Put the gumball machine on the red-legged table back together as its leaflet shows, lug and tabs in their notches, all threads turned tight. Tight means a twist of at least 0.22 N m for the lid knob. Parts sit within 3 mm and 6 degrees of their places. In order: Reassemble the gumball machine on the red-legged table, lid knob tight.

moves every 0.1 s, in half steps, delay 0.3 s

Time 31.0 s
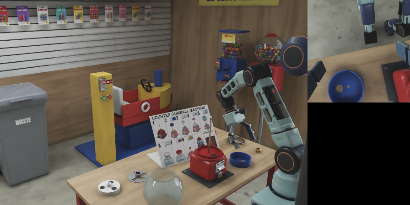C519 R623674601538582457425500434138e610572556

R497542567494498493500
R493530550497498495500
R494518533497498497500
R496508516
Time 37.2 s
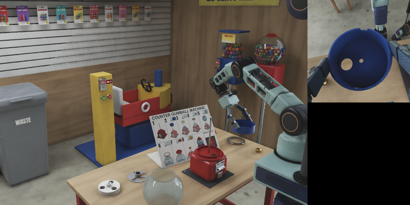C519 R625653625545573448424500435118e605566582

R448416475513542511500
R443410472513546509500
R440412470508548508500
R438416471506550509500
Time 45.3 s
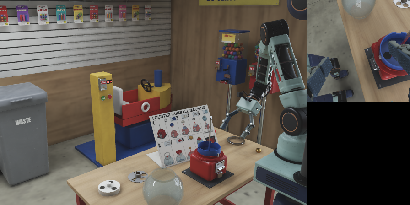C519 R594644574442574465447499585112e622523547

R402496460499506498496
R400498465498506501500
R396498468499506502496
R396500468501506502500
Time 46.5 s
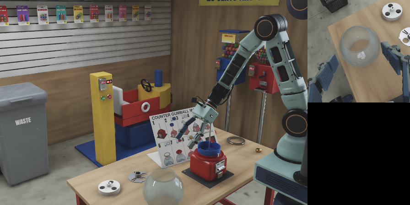C519 R530643548440575472459501591089e606519529

R397532501502508501496
R396538505501508502500
R400544512501510502495
R404550519501510502500
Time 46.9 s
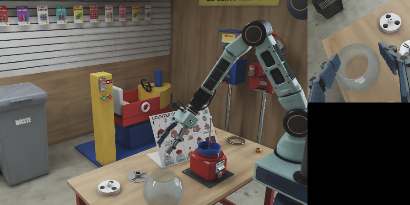C519 R508648546438575476463500593081e594526531

R409554524501508502496
R411558530501508502500
R414562533502508501496e435576513
R416560535502508501500
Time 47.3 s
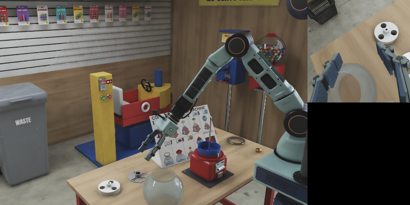C519 R490657548437575479468501595074e583535534

R415562537501508502496
R413564538501508502500
R417564537501508502497
R425556530501508502500
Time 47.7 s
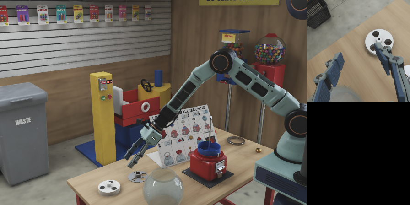C519 R469671555436575482473501596064e566555537

R435550530
R452536523503504503500
R469524516503504503500
R484512508
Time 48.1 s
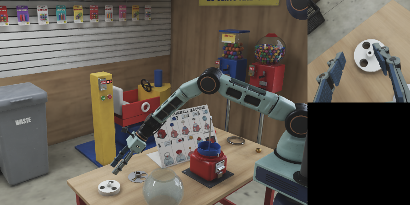C519 R453684561436575484477501597061e556576537

hold
R499500502500502500500
hold
hold
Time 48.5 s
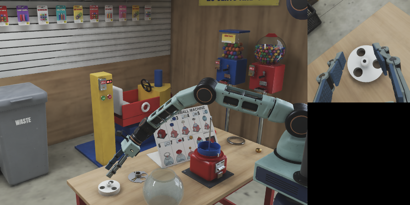C519 R448687563435574486479500598061e555582537

R501516502
R501532504
R502548506
R500552506
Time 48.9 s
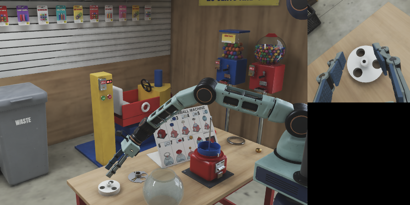C519 R448688563435575486479500598061e555583537

R501552504
R501542502
R500530500
R500522500
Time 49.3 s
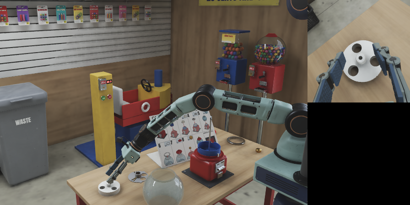C519 R448699564435575486479500598061e554592540

R500514500
hold
hold
R500500500500500500460
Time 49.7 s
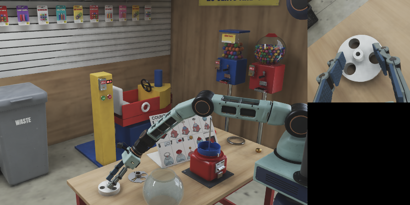C519 R448704564435575486479500598061e554596540

R500500500500500500460
R500500500500500500460
R500500500500500500460
R500500500500500500468
hold
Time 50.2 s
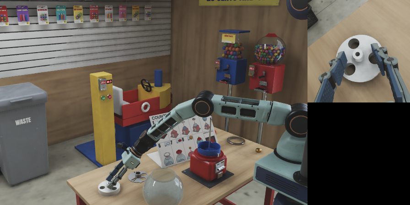C519 R448704564435575486479500598050e554597540

hold
hold
hold
hold
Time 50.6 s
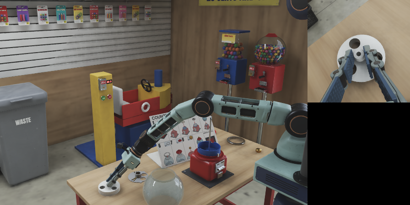C519 R448704564435574486479500598023e554597540

R502478499
R506456500e500456494
R514434505506492500500e504436493
R522430506512482499500e509432495
R530434511520468497500e512438497
R539446513528454497500e512450499
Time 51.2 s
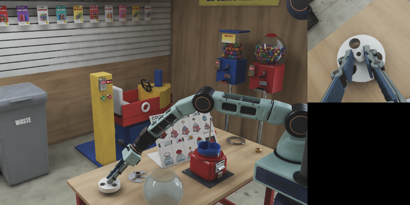C519 R450696564435574486477498597023e555588540

R543454513532448496500
R547458514532448496500
R550456516530446496500
R550458518530446496500
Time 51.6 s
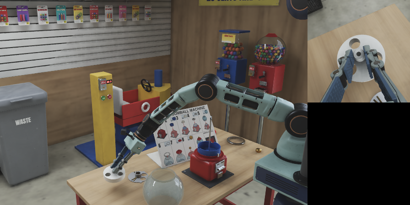C519 R458684567441579483450481585023e557576539

R548458518530448494500
R550458516528446495500
R550456516528446495500
R550458518528446495500
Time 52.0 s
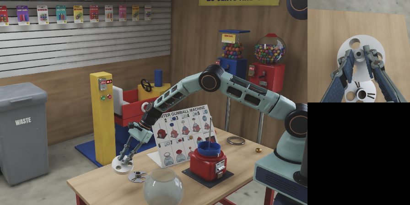C519 R468674571450584480422467553023e561567540

R550460516525446493500
R552460515525444493500
R552458517525444491500
R553458519525444491500
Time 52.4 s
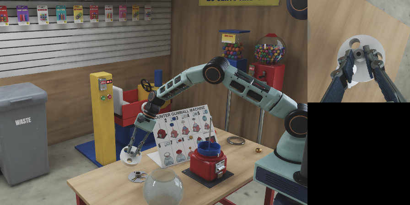C519 R479665574461590479408463512023e565560540

R551458520524444489500
R553460519522442490500e509476485
R552462517520444489500e509478485
R550462518520444489500
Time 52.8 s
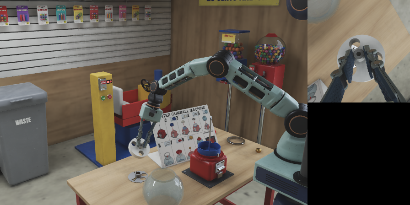C519 R490656578475595483410470467023e568553538

R552462517521444486500
R552462517519444487500
R552462517517446485500
R555464521518444483500
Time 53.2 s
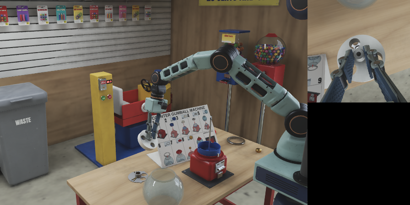C519 R501648583489599490431485429023e571547535

R555464521518444481500
R553464519516446481500
R553464519515446479500
R555466519515446477500
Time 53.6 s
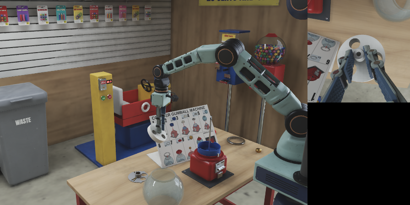C519 R513640587502600501466502406023e575541532

R555466519514448476500
R557466520514448474500
R557466520513448472500
R555468519511450472500
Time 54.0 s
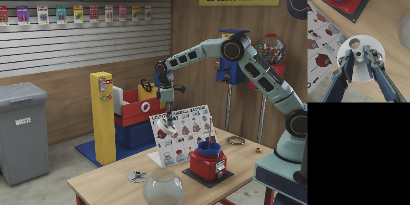C519 R523633591513598514501513401023e578537529

R555468519511450470500
R555466521512450468500
R555466521514452465500e519480470
R555466519511454464500e519482470
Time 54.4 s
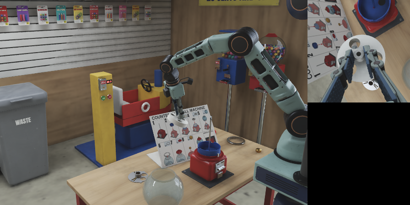C519 R536626595524593530542518411023e583531525

R550468518510460466500
R543474515508466469500
R532482512508476475500
R519488507506484484500
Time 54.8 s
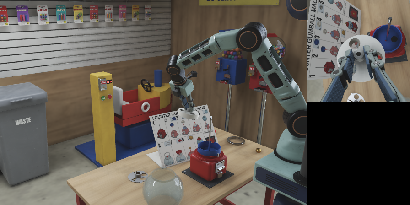C519 R549618600532581549576508436023e590525518

R509494504
hold
hold
hold
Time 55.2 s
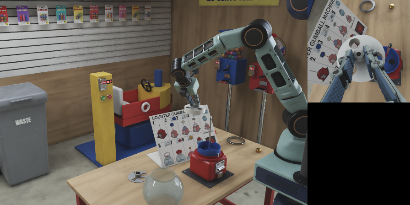C519 R553615602535574557585500447023e592523516

R519500493
R540500487
R561498482
R570500477502500499500
R563502479
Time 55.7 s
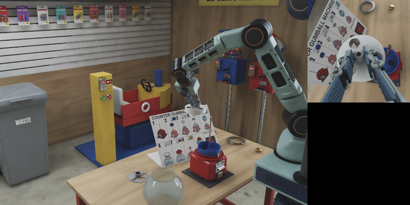C519 R556615601535574557585500447023e595522515

R550504485
R533508491
R515512496
R506514498
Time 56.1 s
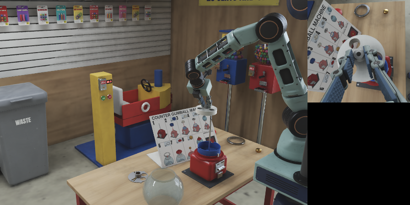C519 R570615597535574558585501448023e606517512

R502516499
R500516500
R500516500
hold
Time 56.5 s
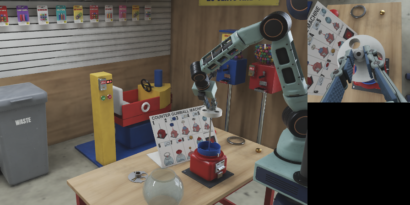C519 R573618596536574558585501447023e606517512

hold
R499500498
hold
hold
